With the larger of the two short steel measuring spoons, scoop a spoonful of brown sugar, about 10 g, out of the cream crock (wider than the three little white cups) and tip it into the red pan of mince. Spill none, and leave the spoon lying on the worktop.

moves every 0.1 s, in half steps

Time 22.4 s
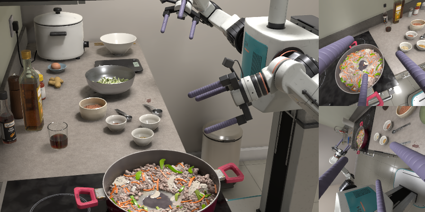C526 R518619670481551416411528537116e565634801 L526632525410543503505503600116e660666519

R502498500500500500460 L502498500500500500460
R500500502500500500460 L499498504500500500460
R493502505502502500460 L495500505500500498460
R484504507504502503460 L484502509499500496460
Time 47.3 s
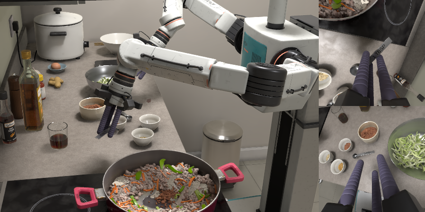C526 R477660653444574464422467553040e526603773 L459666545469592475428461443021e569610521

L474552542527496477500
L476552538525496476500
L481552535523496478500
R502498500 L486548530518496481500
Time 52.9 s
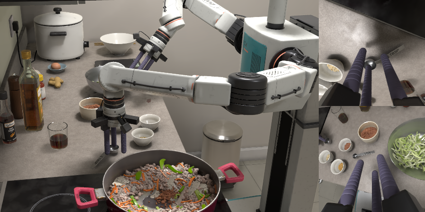C526 R477660653444574464422467553040e526603773 L467686555499600500425499433043e562618524

L527454495498500510500
L527444499497500514500
L526434501496500522500
L526428503495500526500
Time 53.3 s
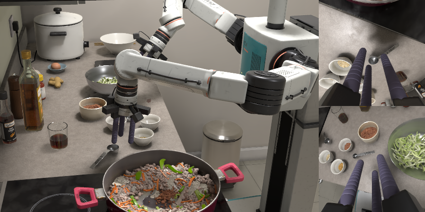C526 R477660653444574464422467553040e526603773 L473674554487599498426489433043e572615517

L524428504496500530500
L522432504496500532500
L518440503494500529500
L513446505495500528500
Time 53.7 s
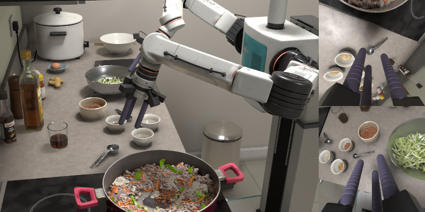C526 R477660653444574464422467553040e526603773 L477659555464593494431470434043e585613511

L509458504496500522500
L508468501497500518500
L506478501498500512500
L506488503499500506500
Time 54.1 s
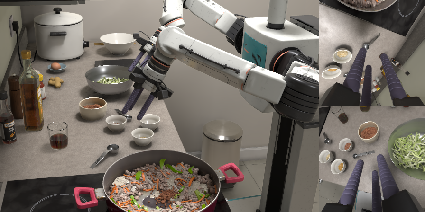C526 R477660653444574464422467553040e526603773 L479652555452587492436459435043e591614508

L504494503
hold
hold
L502498500
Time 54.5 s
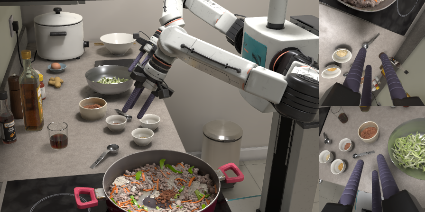C526 R477660653444574464422467553040e526603773 L479652555451587492437458435043e592614508

hold
hold
hold
hold
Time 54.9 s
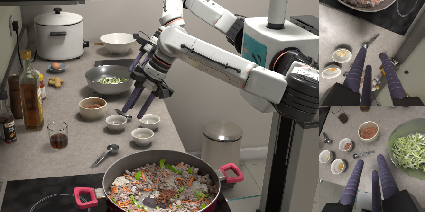C526 R477660653444574464422467553040e526603773 L479652555451587492436458435043e592614508

hold
hold
hold
hold
hold
hold
hold
hold
hold
L502498500500500502500
done
